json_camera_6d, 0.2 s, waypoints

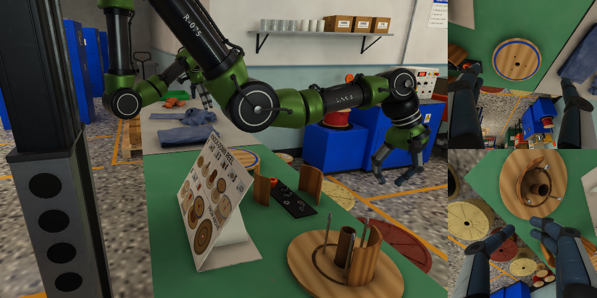R 425 75 711, -11 92 38, -97 -19 18, 24, tips 0 -21 145, 12 20 146, -12 20 146. L -102 -212 1218, 14 83 54, -49 -42 76, 126, tips 0 75 145, 12 -74 147, -12 -74 147. Base. Camera 1385, 1 -93 -36
{"right": {"position": [0.425, 0.075, 0.711], "rotation": [-0.237, 0.349, -0.907, -0.965, -0.193, 0.177], "gripper": 0.024, "thumb": [0.000, -0.021, 0.145], "index": [0.012, 0.020, 0.146], "middle": [-0.012, 0.020, 0.146]}, "left": {"position": [-0.102, -0.212, 1.218], "rotation": [-0.860, 0.372, -0.349, -0.491, -0.417, 0.765], "gripper": 0.126, "thumb": [0.000, 0.075, 0.145], "index": [0.012, -0.074, 0.147], "middle": [-0.012, -0.074, 0.147]}, "base": [0.000, 0.000, 0.000]}

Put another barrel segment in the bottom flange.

{"right": {"position": [0.426, 0.074, 0.711], "rotation": [-0.237, 0.348, -0.907, -0.965, -0.193, 0.178], "gripper": 0.023, "thumb": [0.000, -0.021, 0.145], "index": [0.012, 0.020, 0.146], "middle": [-0.012, 0.019, 0.146]}, "left": {"position": [-0.103, -0.213, 1.218], "rotation": [-0.853, 0.376, -0.363, -0.504, -0.410, 0.760], "gripper": 0.126, "thumb": [0.000, 0.075, 0.145], "index": [0.012, -0.074, 0.147], "middle": [-0.012, -0.074, 0.147]}, "base": [0.017, 0.113, 0.018]}
